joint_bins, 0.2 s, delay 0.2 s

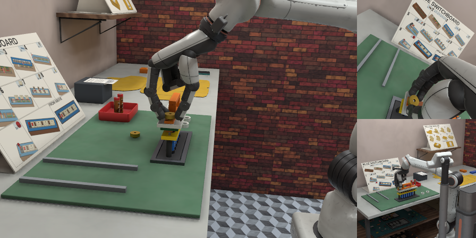R joints -17 -13 99 -39 74 13, 541 101 131, 0 2 -100, 98 -21 0, 18, tips 21 47 176, 33 87 178, 9 86 177, -14 59 81, -31 59 73. Torso joints 196. Base. Camera 439 895 368, 10 -95 -30, -99 -12 4

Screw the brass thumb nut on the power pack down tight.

123 133 123 114 143 144 5 128 127 129 128 129 128 128 128 128 128 129 127 128 128 128 128 128 128 128
